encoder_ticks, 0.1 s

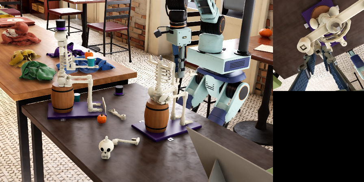R joints -24 49 12 51 -5 85 47, 556 327 275, -12 3 -99, -23 -97 0, 19. Torso joints 310. Base. Camera 1569 1392 741, -56 -75 -36, -81 59 4
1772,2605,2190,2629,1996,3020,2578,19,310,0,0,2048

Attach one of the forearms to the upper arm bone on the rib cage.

1772,2607,2189,2630,1996,3016,2578,0,310,0,0,2048
